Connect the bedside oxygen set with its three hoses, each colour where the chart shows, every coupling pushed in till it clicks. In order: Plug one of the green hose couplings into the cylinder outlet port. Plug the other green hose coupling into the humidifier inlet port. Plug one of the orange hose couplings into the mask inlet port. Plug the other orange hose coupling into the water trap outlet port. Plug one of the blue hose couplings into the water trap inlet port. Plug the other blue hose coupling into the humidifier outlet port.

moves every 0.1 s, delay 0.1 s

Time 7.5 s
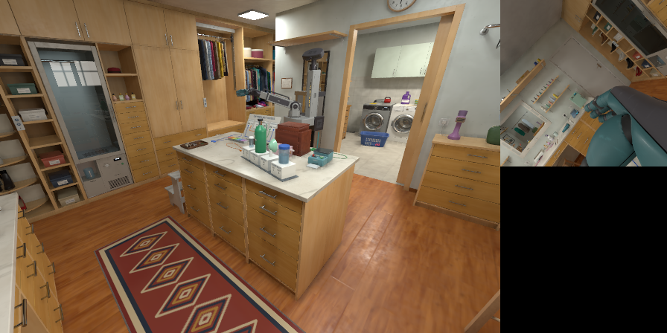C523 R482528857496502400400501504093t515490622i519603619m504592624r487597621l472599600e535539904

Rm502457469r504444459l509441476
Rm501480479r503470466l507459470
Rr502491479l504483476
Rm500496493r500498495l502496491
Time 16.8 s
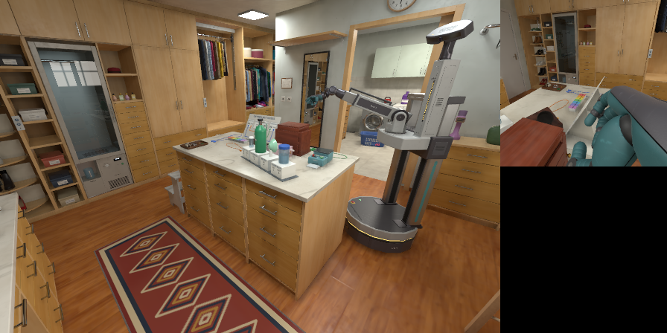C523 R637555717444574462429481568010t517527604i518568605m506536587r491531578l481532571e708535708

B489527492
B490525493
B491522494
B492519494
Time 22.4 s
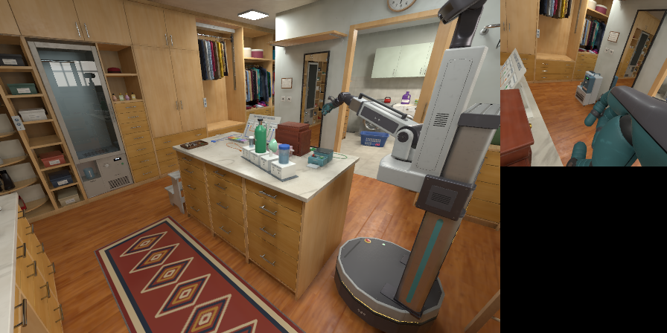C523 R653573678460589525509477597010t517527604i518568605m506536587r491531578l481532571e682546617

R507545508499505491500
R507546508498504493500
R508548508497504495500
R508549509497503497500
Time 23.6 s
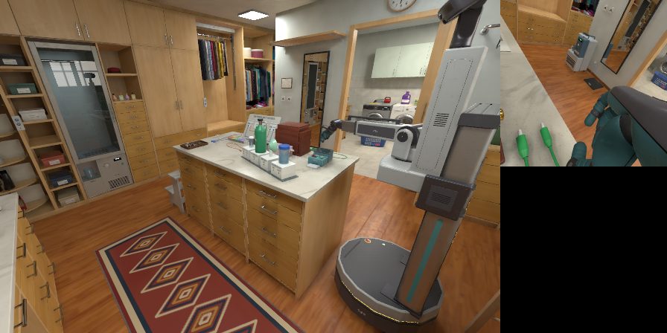C523 R660632687469595508517497598010t517527604i518568605m506536587r491531578l481532571e682587633

R498508501498500501500
R500502501
hold
hold
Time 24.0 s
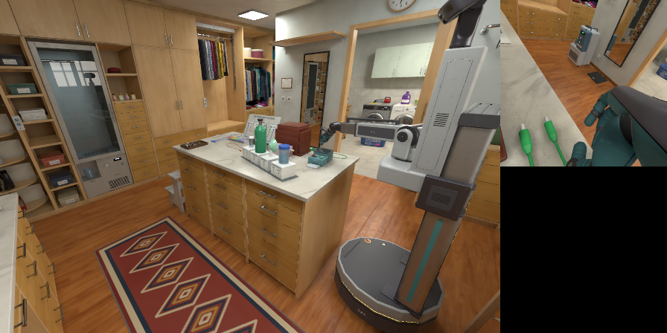C523 R659635688468594506517500598010t517527604i518568605m506536587r491531578l481532571e682588634

R493504502
R485510504
R480515507
R479518508500499500500
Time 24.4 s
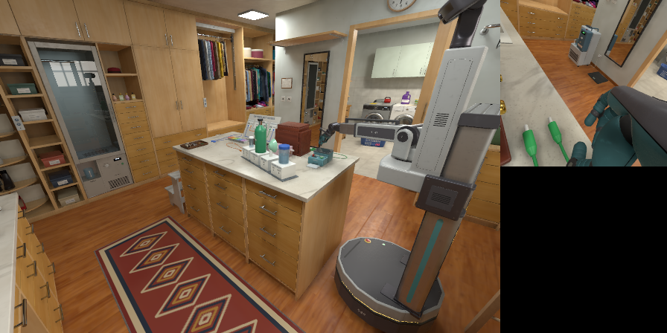C523 R655638689468594506517500598010t517527604i518568605m506536587r491531578l481532571e677591636

R482519507
R487518506500499500500
R492516504
R495515503
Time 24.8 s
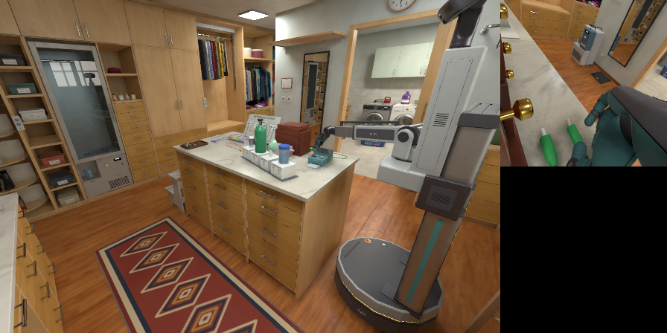C523 R648646692468595505516500599010t517527604i518568605m506536587r491531578l481532571e672598639

R497511502
R499508501
R500505500
hold
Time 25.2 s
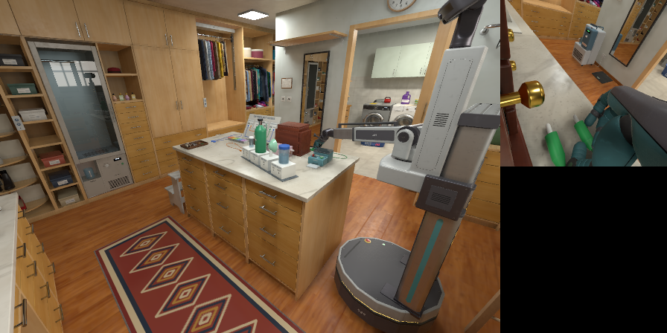C523 R647650693468594506516499599010t518527604i518568605m506536587r491531578l481532571e671601640

hold
hold
R500503500t500503500i500498501
R500501500t500505500i500496500
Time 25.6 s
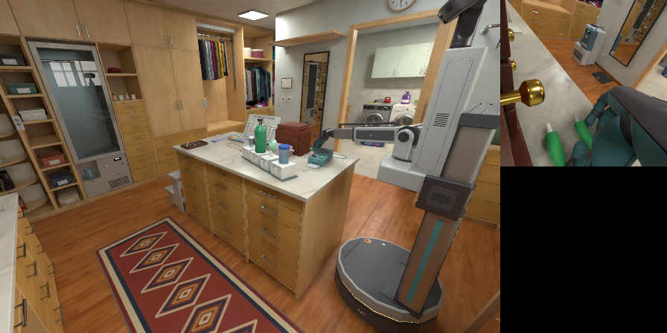C523 R647650693468594506516499599009t518528604i518568605m506536587r491531578l481532571e671601640

hold
Ri500496500
Rt500502500i501496500
Rt500502498i501496498m500500499r500500499l501501499
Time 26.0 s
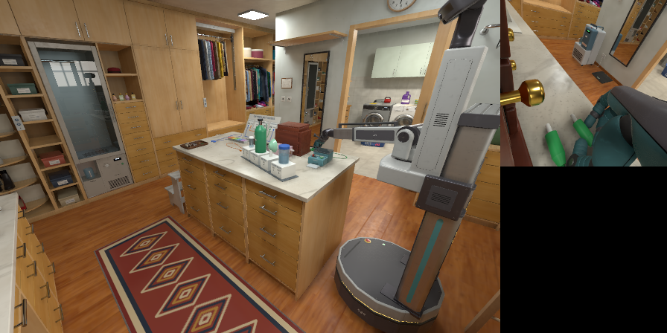C523 R647650693468595506516500599003t518532604i518564605m506536587r491531578l481532571e671600639

Rt501512493i502486492m500499497r500499496l502500497
R500499501t503522487i505479484m500498496l502499496
R500492501t503521488m500498496r500499496l502499496
R500484501t503518491i504483490m500498496r500499496l502499496
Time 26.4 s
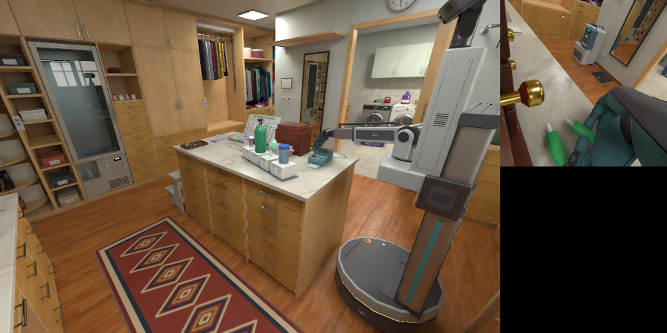C523 R647649693468595505516500599000t518535602i519558601m506534583r492530575l483531567e671599639

R499476500t502516492i502488494m500498496r500499496l502499496
R498470499t501511495i501491497m500499496r500499496l501499496
R498468498i502490495m500499496r500499496l501499496
R497466497i501489493m500499496r500499496l501500497
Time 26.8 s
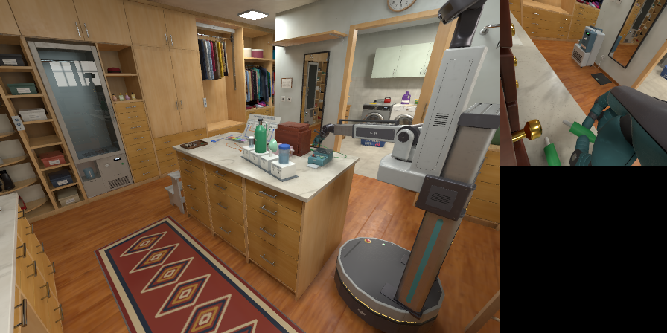C523 R647636692468595505516500599000t517536604i519560604m506533578r492529571l484530562e671589639

R496464495m500499496r500499496l501500497
R495462493t503512492i502487491m500499496r500499496
R495459491t503514491i504485490m500500496r500500496l500501499
R495456489t503517489i504483487r500500496l500501499
